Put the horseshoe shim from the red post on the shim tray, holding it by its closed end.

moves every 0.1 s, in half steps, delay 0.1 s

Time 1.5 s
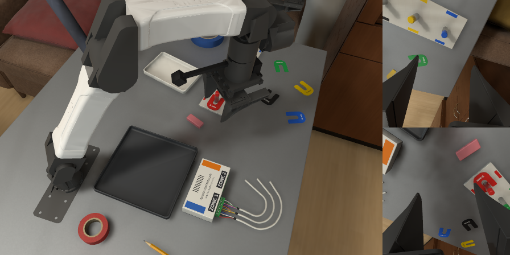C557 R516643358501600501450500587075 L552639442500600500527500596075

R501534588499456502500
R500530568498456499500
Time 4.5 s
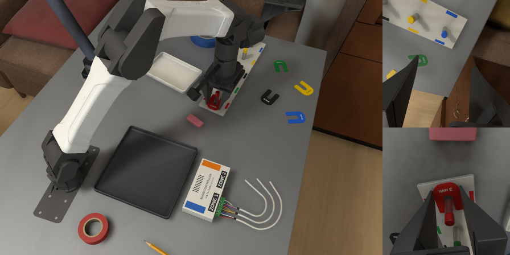C557 R517666381503600502409502542037 L552639442500600500527500596075

R492488483
R486478474
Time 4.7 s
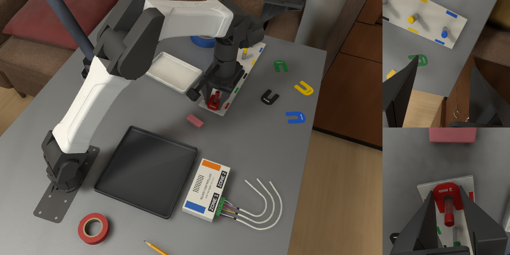C557 R517666380503600502409502542037 L552639442500600500527500596075

R482466469
R487448477
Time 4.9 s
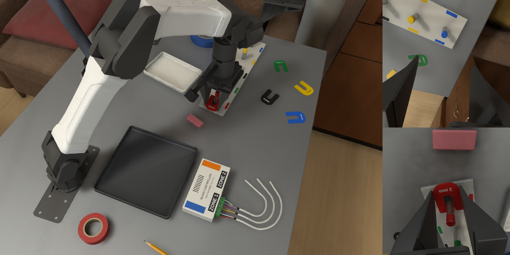C557 R516664377504600502409503542037 L552639442500600500527500596075

R488432492
R473434523499500502500
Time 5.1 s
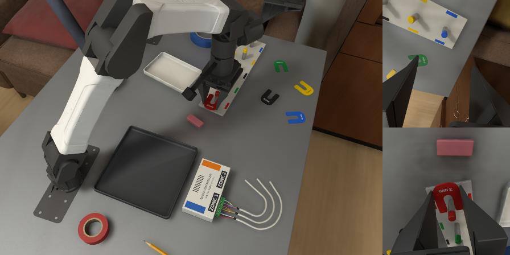C557 R515658376504600502409503542037 L552639442500600500527500596075

R452448552
R433470578
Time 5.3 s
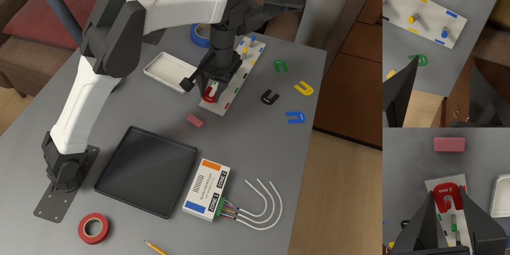C557 R513654377503600502409502542037 L552639442500600500527500596075

R423488588
R420504593
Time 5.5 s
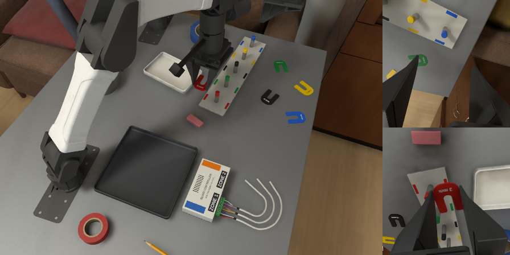C557 R506650386503600502409502542037 L552639442500600500527500596075

R422512594
R432524582
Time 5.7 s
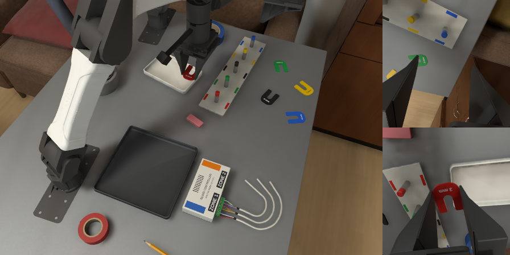C557 R500650392503600502409502542037 L552639442500600500527500596075

R444534568
R459540550
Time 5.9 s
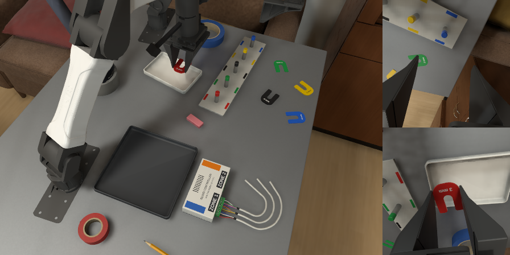C557 R492653402503600502409502542037 L552639442500600500527500596075

R472538534
R485526519
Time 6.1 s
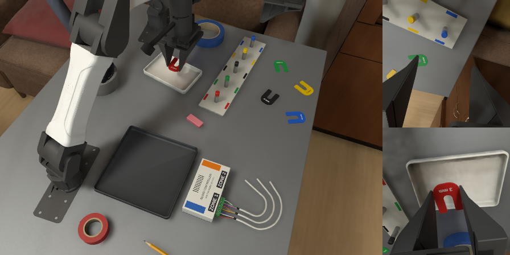C557 R488656407503600502409502542037 L552639442500600500527500596075

hold
R499504502
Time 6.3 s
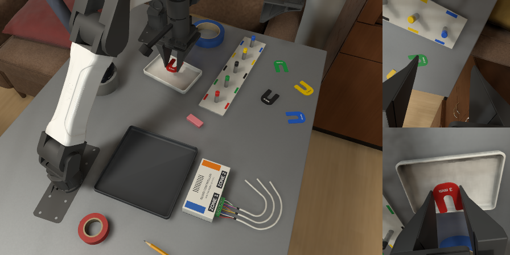C557 R487658408503600502409502542037 L552639442500600500527500596075

hold
R501504498
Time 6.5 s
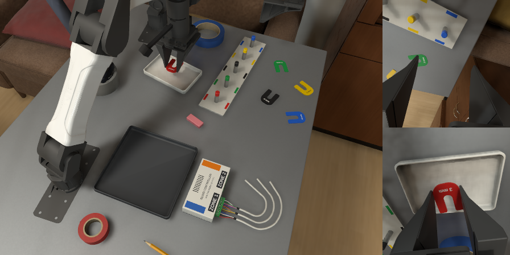C557 R487659408503600502409502542037 L552639442500600500527500596075

R499514502500500500500
R497526505502500501500
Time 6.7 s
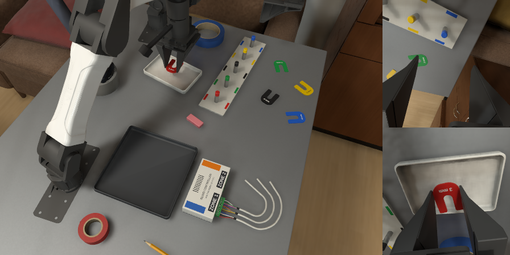C557 R487659408503600502409502542037 L552639442500600500527500596075

R497532505501500503500
R498530503501500503500
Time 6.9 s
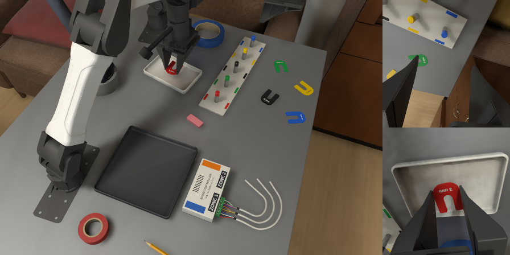C557 R486662409502600502409501542037 L552639442500600500527500596075

R499522502
R499516502502500501500
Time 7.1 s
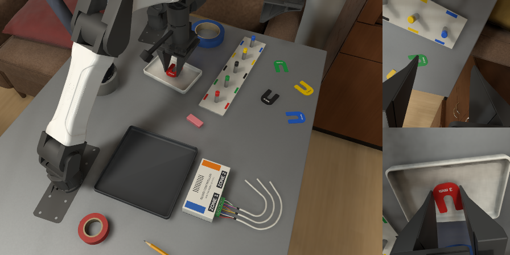C557 R486664409501600502409500542037 L552639442500600500527500596075

hold
hold
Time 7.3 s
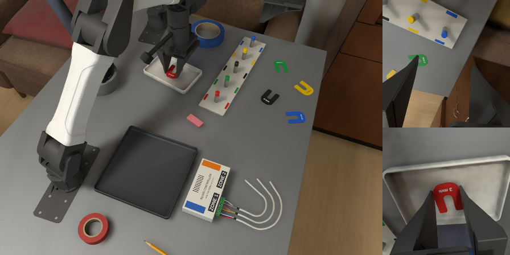C557 R486666409501600503409500542037 L552639442500600500527500596075

R499502502
hold
R499502502500500500510
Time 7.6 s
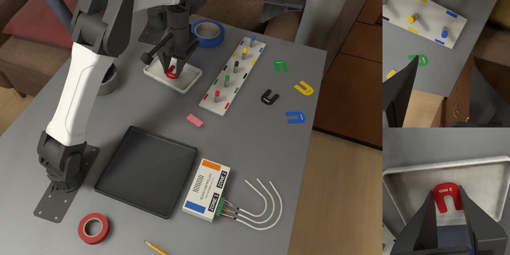C557 R486666409501600502409500542037 L552639442500600500527500596075

R499502502500500500506
R500498500
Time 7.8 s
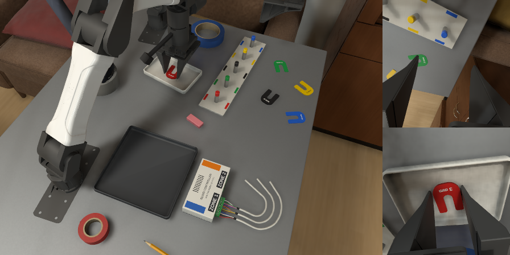C557 R486666409501600502409500542047 L552639442500600500527500596075

R499486502
R499470502500500500517
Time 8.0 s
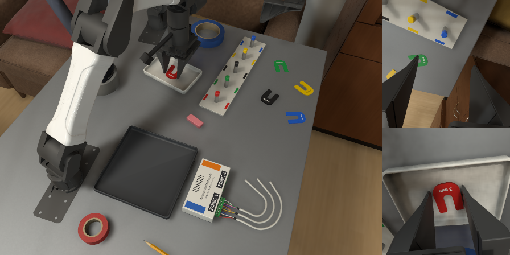C557 R486666409501600502409500542043 L552639442500600500527500596075

R502442501
R502420501502500501516
